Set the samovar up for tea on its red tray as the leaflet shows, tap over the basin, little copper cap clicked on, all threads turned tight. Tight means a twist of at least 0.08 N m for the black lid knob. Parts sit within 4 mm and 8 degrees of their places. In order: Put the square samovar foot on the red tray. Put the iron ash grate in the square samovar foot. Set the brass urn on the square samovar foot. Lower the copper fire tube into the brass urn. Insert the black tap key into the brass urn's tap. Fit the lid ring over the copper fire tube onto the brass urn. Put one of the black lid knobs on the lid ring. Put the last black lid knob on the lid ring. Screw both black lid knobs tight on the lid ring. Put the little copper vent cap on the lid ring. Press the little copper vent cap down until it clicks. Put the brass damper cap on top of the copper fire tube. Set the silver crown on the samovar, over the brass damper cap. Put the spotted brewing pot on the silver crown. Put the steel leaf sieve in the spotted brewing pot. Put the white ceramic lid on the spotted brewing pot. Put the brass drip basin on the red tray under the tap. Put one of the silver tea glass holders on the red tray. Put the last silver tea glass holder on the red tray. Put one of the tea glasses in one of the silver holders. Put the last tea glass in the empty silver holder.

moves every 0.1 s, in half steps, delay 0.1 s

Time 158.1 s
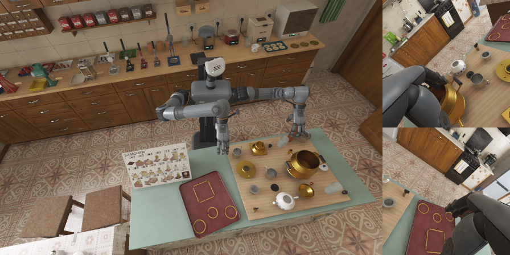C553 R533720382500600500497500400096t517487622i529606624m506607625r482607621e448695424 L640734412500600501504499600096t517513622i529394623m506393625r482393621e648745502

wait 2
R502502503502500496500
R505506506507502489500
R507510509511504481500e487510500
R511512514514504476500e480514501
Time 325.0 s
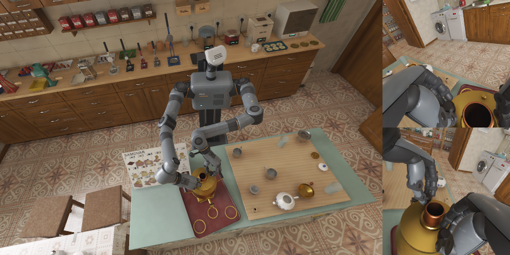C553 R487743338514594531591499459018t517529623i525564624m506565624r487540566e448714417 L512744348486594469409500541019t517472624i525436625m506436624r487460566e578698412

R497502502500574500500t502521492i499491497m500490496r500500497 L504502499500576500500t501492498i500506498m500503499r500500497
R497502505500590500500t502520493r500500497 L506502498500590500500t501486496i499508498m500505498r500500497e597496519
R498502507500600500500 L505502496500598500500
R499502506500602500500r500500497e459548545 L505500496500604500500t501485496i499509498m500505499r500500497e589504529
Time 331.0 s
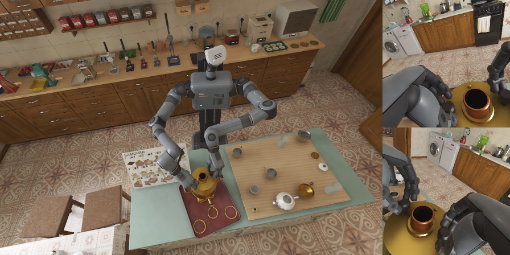C553 R487743338526594522565500424023t518528623i525567624m506568624r486543557e432725426 L512743348473594478435499576024t517473623i525431625m506433624r487458558e592692415

R504498499500440500500 L498500504502438499500r500501504
R503498500498466501500 L498500504502464499500r500501504
R501498502498488501500
L500500503500498500500
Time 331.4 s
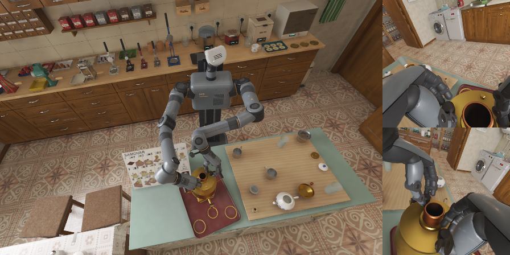C553 R488742338514594531592499460023t518528623i525566624m506567624r486543557e449713417 L512743348486594469408500540025t516474623i525432625m506432625r487460564e577693413

R497500500500500500500
Lr500500501
hold
Rt499500500m500498500r500498508 Lt500499500i500502500m500502500r500500501
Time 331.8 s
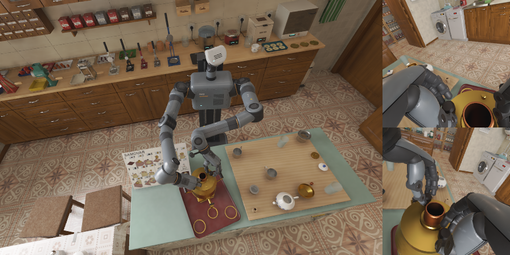C553 R487742338514594531592499461022t518528623i525566624m506567625r486543557e450713417 L512743349487594469408500539025t516474623i525432625m506432625r487460566e577693413

R500502500t499501500i500501500m500499500r500498510 L500500500i500501500m500501500
Rt500511497i500495499m500494498r500498507 L499502498t501488498i500506499m500506498r500500499
R501504502t502523492i499489497m500489495r500501500 Lt500497500i500503500m500503500r500500501
R500504500500502500500t502522492r500500497 L500502500500502500500t501493499i500504499m500504499r500500499
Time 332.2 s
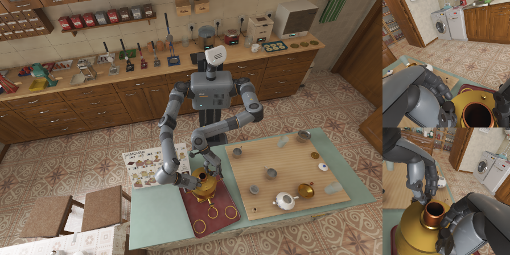C553 R487743338514594531592499461020t517529623i525566624m506566624r487540565e450713417 L512744348486594469408500539021t517472623i525434625m506434624r487460566e576693413

R499502498500520500500t503521492m500490496 L501502502500520500500t502483495i499510497m500508497r500500498
R497502500500542500500t503524491i499489496m500488495r500500497 L502504499500542500500t503476491i499513496m500512495r500500497
R497502502500566500500t503526490i499487496m500487495 L503502498500564500500t502479492i499511496m500509496r500500497e576492509
R495502504500584500500t503524490i499488496m500488495r500500497 L505502496500582500500t502480493i499512496m500509496r500500497
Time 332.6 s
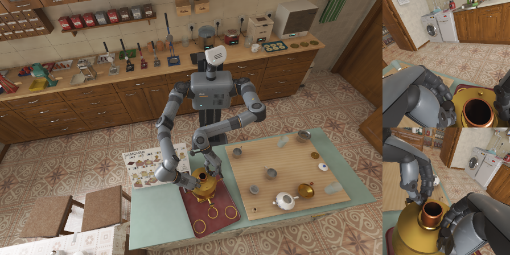C553 R487743338518594528585499448016t517532622i525565624m506565623r487541562e442719420 L512744348482594471415500553017t517469623i525435624m506437624r487460564e582693413

R497502505500596500500t503523491r500500497 L506502498500596500500t502482494i499511497m500509497r500500497e604498524
R499504506502602499500t503521492i499489497m500489496e441544555 L506502495500604500500r500500497
R499504506500604497500t502520493i499490497m500490496r500501498e473546537 L506502495500606500500m500508497r500500497
R499504506500604500500t502519493 L503502495500604500500t501483495m500507498
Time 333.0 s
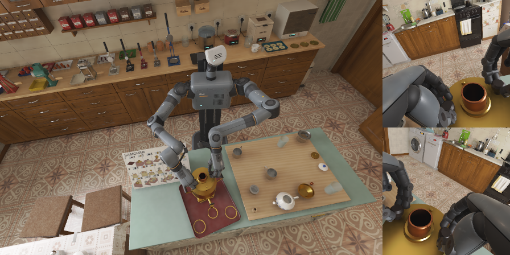C553 R487743339532594511533500406016t517532622i525565624m506565624r487541558e425729432 L512744349468594490467499595016t517469623i525436624m506437624r487460561e602692418

R501502504500592500500t502518494i499491497m500491497r500501499 L503502495500592503500t500485496i499510498r500499498e530496515
R501502502500574500500r500501499 L503502495500574503500t500486496i499509498m500506498r500499498
R500502500500550500500t502517494 L502502496498548501500t500487497
R499502498500522500500i499492498m500492497 L500502497500522500500t500489497i499507498m500505498r500499499
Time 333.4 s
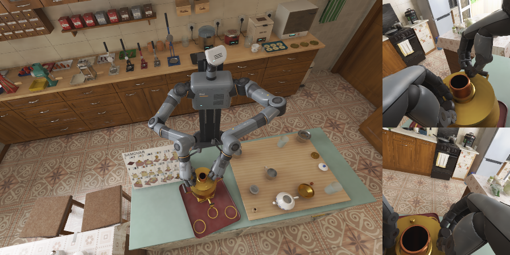C553 R488743339533594490472499404016t517532622i525565624m506565624r487542557e426734433 L513744349467594510528500596017t517469623i525435625m506437624r487459558e609692421

L502502499t500491497m500504498
Lt500493498i500505498m500503499r500499499
Lt500494498
R499500498500498500500t501509498i500496499m500496499 L502500499501496502500t500497500i500502500m500502500
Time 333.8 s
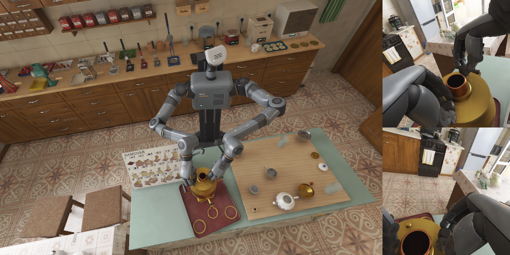C553 R488743339531594484457499409016t517531622i525565624m506564624r486543557e427735433 L513744348469594515543500590017t517470623i525435625m506436624r487458557e609693421

R497500500500494500500t500499500i500501500m500500501 L502498499500492500500t500500501i500500501m500501500r500500501
R496498498500476500500m500501500 L501498502500476500500t500501500i500499500m500499500
R498498497501452502500t500499500i500502500m500502500 L500500503502454499500t500501500i500499500m500498500
R498500497501428502500 L498500504502430499500t500502499i500498499m500497499e491502495
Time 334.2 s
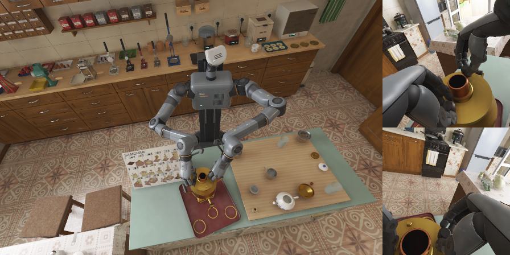C553 R488743339532594487465499406020t517529623i525566624m506565624r486543557e426734433 L513744348467594512535500594020t517471624i525434626m506436625r486458557e609693421

R499500496500410500500 L497498505500412500500t500502500i500498500m500497500
R498498494499400498500i500499500 L495498504498400501500t500502500i500498500
R499498493500396497500m500499500 L493498503500394500500r500501501
R502498493502398499500 L494500502500396500500r500502504
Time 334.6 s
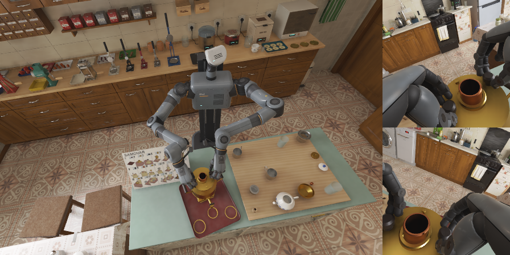C553 R487743339532594509526500404022t517529623i525567624m506567624r486543557e425730433 L513744349467594492474499597025t517473624i525432625m506433624r487458557e604693418

R503496495499404498500 L494500502500404500500r500501505e394494477
R505496496497416500500i500498499 L495500504502418499500r500501505e400486487
R506498498497434500500t499501499 L497500505502434499500i500501500
R503498500498458501500 L498500504502456499500r500501503
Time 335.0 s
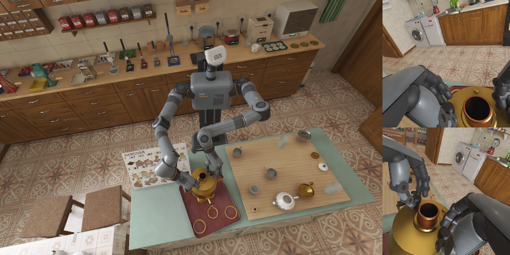C553 R487743338522594527579499438021t517528623i525567624m506566624r486543557e440720421 L512744348478594473422499562026t517474624i526431625m506432625r487459562e584692414

R501500502501482502500i500499500 Lr500500503
L498498501500496497500
R498500501498500501500m500500499
R497500500i500501500 L498500501500500500500
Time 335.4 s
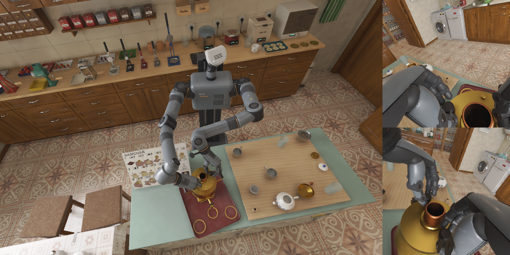C553 R488743338514594531592500461021t516528622i525565624m506566624r486543557e450713417 L512744348487594469408500539026t517474624i525432625m506432625r487460566e576692413

R499500498500500500500
Rt501502500
Lr500500501
hold
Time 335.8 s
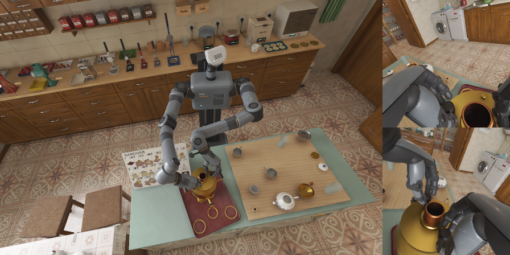C553 R487743338514594531592499461021t517529622i525566624m506566623r486543557e450713417 L512744348487594469408500539026t517474624i525432625m506432625r487460566e576692413

hold
Rt500497501i500498501m500498501r500498510 Lt500498500i500503500m500502500
R501502502i500503501 L501502502t501490498i499506499m500504499r500500499
Rm500500501 Lt500498500i500504500m500502500r500501500
R498502501500504500500t501511498i500496499m500497499r500500501 L500502500500504500500t500495499i500504499m500502499r500500499
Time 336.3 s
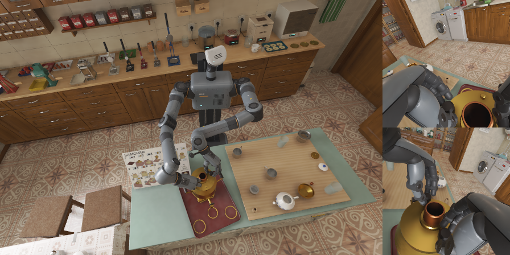C553 R487743338514594531592499461022t517527623i525566625m506566624r487540564e450713417 L512744348487594469408500539021t517472623i525434625m506434624r487460567e576692413

R497502500500524500500t502524493i499488497m500491496r500500497 L502502499500524500500t501486496i499509497m500506498r500500497
R496502501500548500500t504535485i499482494m500485493 L502502499500548500500t502477492i499512496m500510496e558488505
R495500504500570500500t503526490i499486496m500488495r500500497 L504502499500570500500t502479493r500500497
R497500505500586500500t504527489i499484495m500487495r500500497 L506500498500584500500i499511497m500509497r500500497
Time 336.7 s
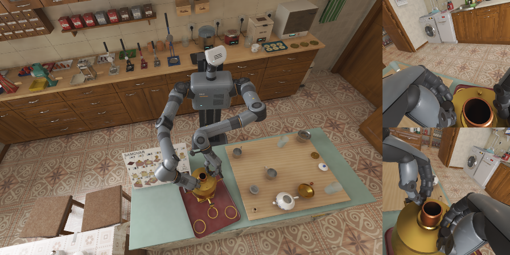C553 R487743338519594528584500445016t517532623i525566624m506564623r487541564e441719421 L512744348481594472417500555017t517470623i525436624m506436624r487460564e582691414

R499500506500596500500t503524490i499485495 L507500497500596500500t502481494r500500497e605502526
R499500506499602498500t503521492i499487496m500489496r500500497 L507502497500604503500t502482494i499510497m500508497r500500497e596502531
R499500506499602498500t502518494i499490497m500491497 L506502498500604503500t501483495m500507498r500500497
R501500504500598497500t502515495m500493497r500501497e496524514 L505502496500600500500t501486496i499509497m500506498e552504523
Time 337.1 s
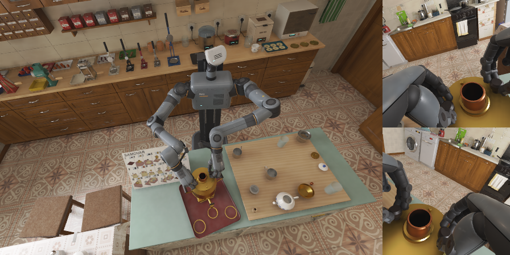C553 R487743339532594509529499404016t517532623i525566624m506564624r487541561e424729433 L512744348467594491471499596016t517469623i525436625m506436624r487460561e602691418

R501500502500588497500t502514496i499491498m500494498 L503500495500588500500t500487496i499508497m500505498r500499498e523494513
R501500502500572500500t502513496i499492498r500501498 L503500495498570501500t500488496r500499498
R500500500500546500500m500495498r500501499 L502500496500544503500t500488497i499508498
Rt501513496i499493498r500501499 L503500498501518502500t500487496m500506498r500499499
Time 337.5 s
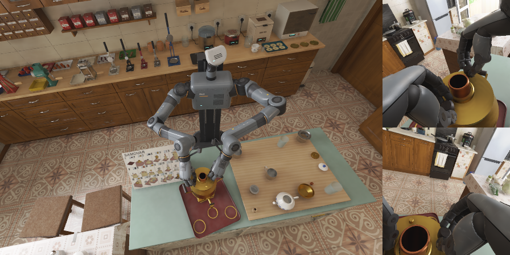C553 R488743339532594487465499406017t517531623i525565625m506564624r487542558e425733433 L513744349468594512535500594017t518469623i525436624m506436624r487459558e609691421

L502500499500504500500t500485496i499510498m500507498
L500500500i499510497r500499499
Lt500487496
Rt501512496 Lt500489496i499508497m500506498
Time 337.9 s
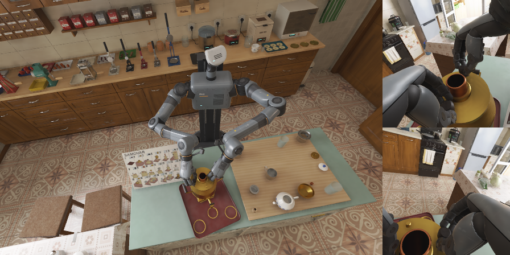C553 R488743339531594485458499409017t517531623i525565625m506564624r486543557e426733433 L513744348469594515543500590017t517469623i525436625m506436624r487458557e609692421

R499498498500498500500t501506498i500497499m500498499 L503500500500496500500t500495499i500504499m500503499
R499496498500492500500t500499500i500501500m500501500 L503498500500492500500t500501500i500500501m500499500r500500501
R499496498500474500500 L501496502502474499500i500499500
R498498497500452500500t500499500i500502500m500502500 L501498502502452499500t500501500i500499500m500498500
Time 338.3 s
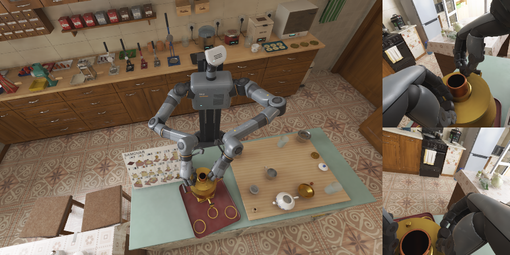C553 R488743339531594485460499408019t517530623i525566624m506564624r486543557e426733433 L513744348468594514540500591019t517470623i525435625m506435624r486458556e609692421

R498498497500428500500t500499500i500502500m500502500 L499500506500428500500t500502500i500498499m500498500e491502495
R498498497500408500500m500502500 L497498505500408500500
R501498494500398500500 L495498504501398502500m500499500
R499498493500396500500i500499500 L494500502500394500500i500498500r500501501
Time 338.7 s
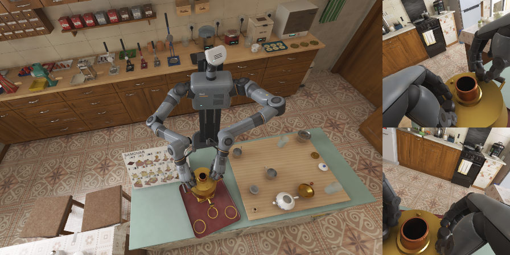C553 R487743339534594500500500400022t517528623i525568625m506566624r486543557e423731434 L513744349466594501500499600023t517472623i525433625m506433624r486458557e607691420

R502498493500398500500i500499500 L494500502500398500500t500501500i500499500r500502504
R503498495499404498500m500499500 L494500505500406500500t500501500r500501505e397498477
R506498498499420498500 L495500504502420499500r500501505e400488487
R504498499500436500500t500499500m500499500r500499502 L495500504502436499500r500500504
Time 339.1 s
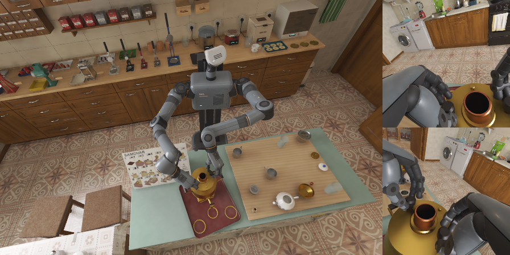C553 R487743338523594525575500434023t517528623i525568625m506567624r486543557e435722424 L512744348476594475426499567025t517473623i526431625m506432624r487459561e588691414

R503498500498460501500m500501500 L498500504500458497500t500501500r500501503
R501500502498484501500m500501500 L500500503500482497500i500501500r500500503
hold
hold
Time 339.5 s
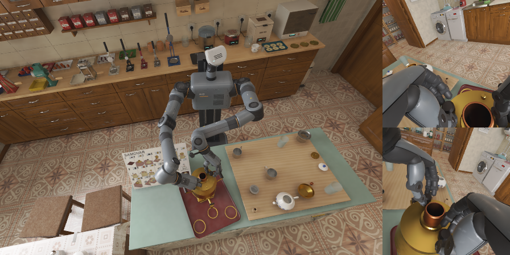C553 R488743338514594531592499461024t517527623i525568625m506567624r487542558e449713417 L512744348487594469408500539026t517474623i525431625m506432624r487460565e576691413

Rr500500501 Lr500500501
hold
Rt500502500i500497500m500498501r500499508 Lt500497500i500504500m500503500
R500500500t500503500i500495500m500497501 L500502500t500496500i500505500m500504500
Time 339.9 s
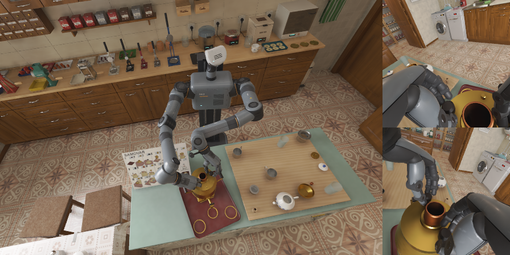C553 R487743338514594531592499461024t517527623i525568625m506567624r487541560e449713417 L512744348487594469408500539025t517474623i525432625m506432624r487460567e576691413

Rm500496500 Lt500496500m500504500
R500502500t500506499i500497499m500498499r500500501 L500502500m500501500
R500504500500504500500t501518494i499492497m500493496r500500498 L500504500501506502500t501489497i500506498m500504498r500500498
R497504500500526500500t503526490i499488496m500490495r500500497 L501504502501526502500t502481494i499509497m500507497r500500497
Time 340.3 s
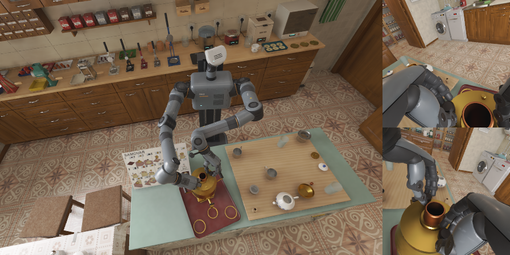C553 R487743338514594531592499460019t517529623i525564625m506565624r487540566e449713417 L512744348487594469408500540020t517472624i525435625m506436624r487460567e576691413

R497502500500550500500t503523492i499490497r500500497 L503504500500548500500t502480493i499510496m500508496e558488505
R494502502500572500500t503522492i499489496m500490496r500500497 L504502499500570500500i499511497m500508497r500500497
R495502504500588500500i499488496r500500497 L506500498500588500500t501482494r500500497
R497502505502598499500t502521493m500490497r500500497e427550559 L506500495500598500500t501481494i499512497m500509498e604502524
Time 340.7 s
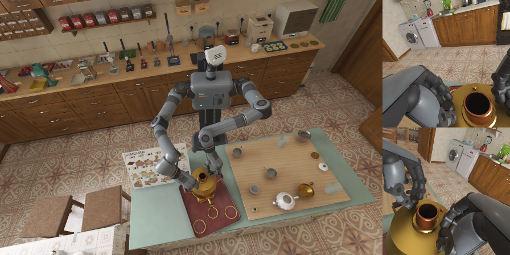C553 R487743338525594522568500427016t518532623i525564624m506564623r487541562e435722424 L512744349475594477432500573016t517469623i525436624m506437623r487460563e587690414

R498502507502602499500t502519493i499489497m500491497r500500497e455548549 L506502495498604501500t501482494m500508497r500500497e593504530
R499502506499602498500t501519494 L505502496498604501500t501483495i499510497m500507498e576508529
R500502503499600498500t501517494i499490497m500492497r500501497 L505502496500600500500t501486496i499508497m500505498r500500497e549498523
R500502503500586500500t501516495i499491498m500493498 L503502495501586502500t500488497r500499497
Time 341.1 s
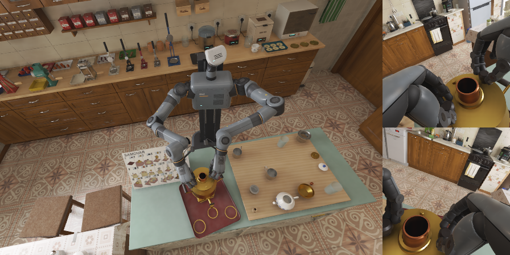C553 R488743339534594499500499400016t517531623i525564624m506564624r487541559e424732434 L513744349466594501501500600016t517469623i525436625m506437624r487460560e606690420

R498502501500570500500i499492498 L502502496500570503500t500489497
R499500498500542500500t501515496m500494498r500501499 L502500496498542501500i499508498
R499502498500516500500t501514496 L502500499500516500500r500499499
Ri500493498m500495498r500501499 Lt500488497i499509498
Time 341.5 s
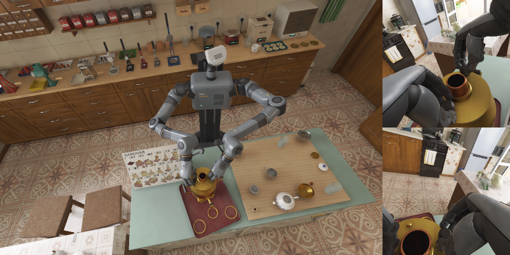C553 R488743339531594485458499409017t517530623i525564625m506564624r487542557e427734433 L513744348469594515542500591017t517470623i525435625m506436624r487459557e609691421

Rt502513496i500494498m500496499
Rt501511497i500495498 Lt500490497i499508498m500505499r500499500
R497500500501496502500t500505499i500498500m500498500 L502500499500496500500t500496499i500503499m500502499
R497498500501492502500t499500500i500500501m500500499 L502498499500492500500t500501500i500499500m500500499r500501500e500488503
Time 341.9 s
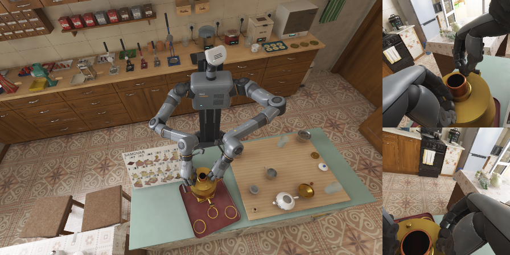C553 R488743339531594484458499409017t517530623i525564624m506564624r486543556e427734433 L513744349468594515542500591017t517470623i525435625m506436624r486457556e609691421

R498498497500474500500t500499500i500501500m500501500 L501498502500472500500t500501500m500499500r500501500
R498498497500448500500t500498500i500501500m500502500 L502498503500448500500t500502500i500498500m500498500
R498498497502424499500i500502499m500503500 L499500506502426499500i500498500m500498500e492510493
R498498497502408499500t500499500 L497500505502408499500m500498500
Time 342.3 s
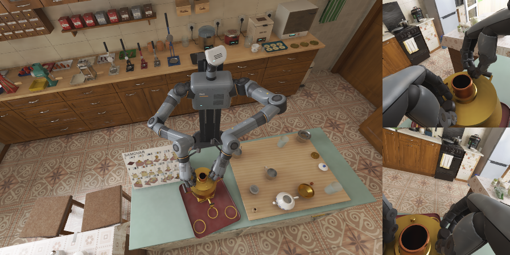C553 R488743339533594492477499403021t517528623i525566625m506565624r486543556e425733434 L513744348466594508523500597021t517471623i525433625m506435624r487458556e609688422

R499498493499398498500m500501500 L495500504501396502500
R501498492499394498500m500499500 L494498502498394501500t500501500r500500501
R503498495499398498500m500499500 L494500502500398500500r500501505e402492473
R505496496499406498500 L494500502502406499500t500501500
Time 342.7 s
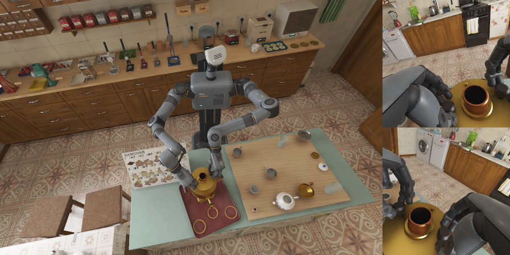C553 R487743338528594519556500417023t517527623i525568624m506567624r486543556e427728430 L513744348471594481444499583024t517473623i525432625m506433624r487458557e598690417

R505496496499420498500t500499500r500499502 L495500504502422499500r500501504e403492488
R506498498498438501500i500501500m500501500r500499505 L495500504502438499500
R503500500498462501500r500498507 L498498504500460497500t500501500r500500503
Rt500499500m500501501r500498506 Lr500500504
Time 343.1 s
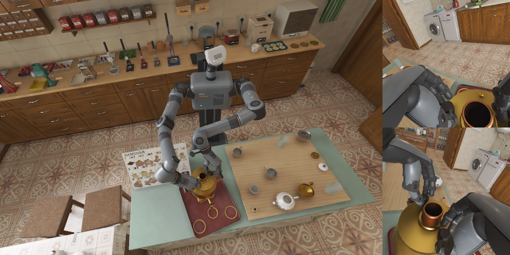C553 R488743338515594531591499458024t517526623i525568624m506567624r487542559e446715418 L512744348485594469409500542024t517473623i525432625m506433624r487459562e579689414

Rr500499505 Lm500499500
L498500501r500500503
Rr500500502
R500500500 Lm500500501
Rr500500501
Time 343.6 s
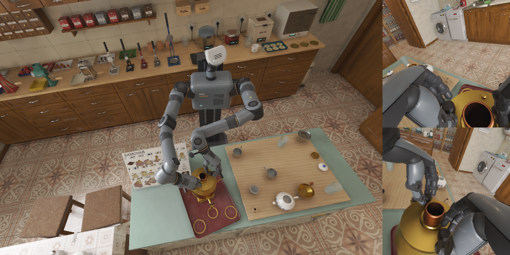C553 R487743338514594531592499461026t517526623i525568624m506568625r487540566e450713417 L512744348487594469408500539026t517474623i525432625m506432624r487459567e576690414

L499502498
hold
L500500500
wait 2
R501500502t500503500i500497500m500496500 Lt500497501i500505500m500504500
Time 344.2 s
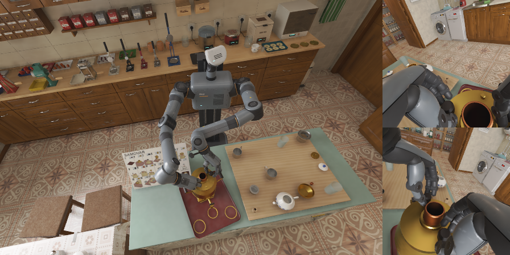C553 R487743338514594531592499461026t517526623i525568624m506568625r487540566e449713417 L512744348487594469408500539026t517474623i525432625m506432625r487459567e575690414

R501502502t500504500i500496500 Lt500496501m500505500
Rt500504500m500496500 L501502502t500496500i500504499
R500502500500502500500t500503499i500499500m500498499 L501502502500504500500t501495499i500504499m500502499r500500499
R497502500500524500500t501512497i500496499m500494498r500500498 L500502500501524502500t501490497i500506498m500504498r500500497
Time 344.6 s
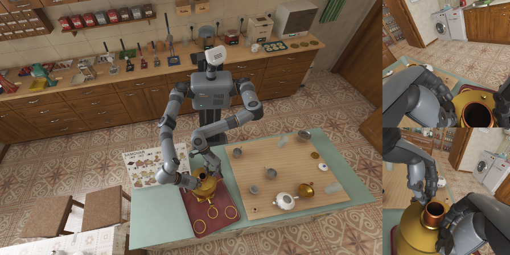C553 R487743338514594531592499460020t517528624i525565624m506565625r487540566e449713417 L512744348487594469408500540020t517472624i525435625m506436625r487459567e576690414

R496502501500548500500t502519494i499493498m500491496r500500497 L502502499500546500500t501493498i500504499m500503498e555490505
R495502504500570500500i499492497 L503502500498568501500t500496498m500502499r500500497
R497502505500586500500t502518494i499491497m500491496r500500497 L504500499498586501500t500495498r500500497e596490518
R498500507500596500500t502519494i499490497r500500497 L506500498500596500500t500493498i500504499m500503499r500500497
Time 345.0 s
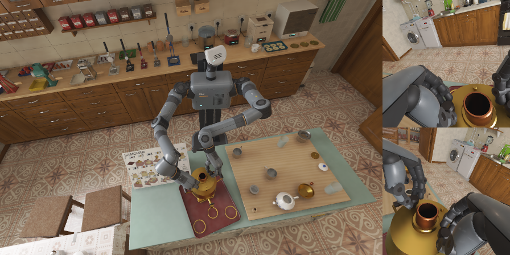C553 R487743338524594523569500427017t517531623i525565624m506563624r487540564e435723424 L512744348475594477431500572018t517471623i525436625m506436624r487459563e587688415

R501502507499600498500t502518494e452548549 L505500496500602500500t500488497i500507498m500505498r500500497
R502502506500602497500i499491497r500500497e484550531 L505500496501604502500t501483495i499509497m500508497r500500497
R501502504500600497500 L505500496501600502500e550502521
R502500503500588500500t502517495m500492497r500501497 L503500495498588501500i499510497r500499497e523492513
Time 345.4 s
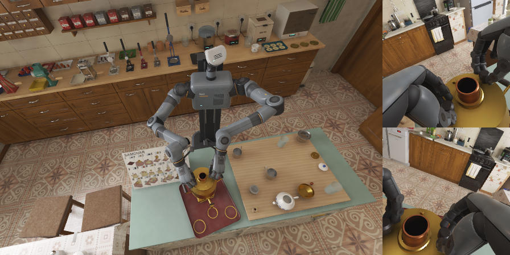C553 R487743339534594500501499400017t517531623i525565624m506563624r487540560e424733434 L512745349466594501500499600017t517470623i525436625m506436624r487459559e605689420

R501500502500572500500 L502500496498570501500
R500500500500544500500 L502498496500544503500
R500500500500518500500t501516495i499492498m500493497r500501499 L500498497501518502500t500485496r500499499
Rt501514496i499493499m500494498r500501499
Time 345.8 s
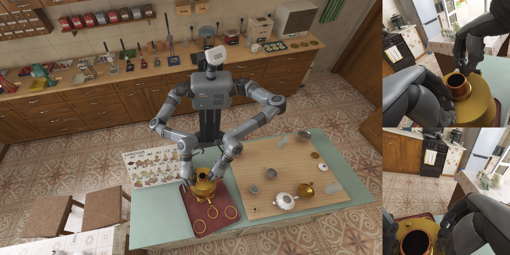C553 R488743339531594485458499409017t517530623i525565624m506563624r487541558e427735433 L513745348468594515542500591017t517470623i525436625m506436624r487458557e608689421

R498500501r500501499 L501498502500500500500t500487497i499509498m500507498
Rt501511496i500494498m500495498r500501499 Lt500492498i500506499m500505499
Rt501511497
Rt501510497i500495498m500496498 Lt500493498i500505498m500504499
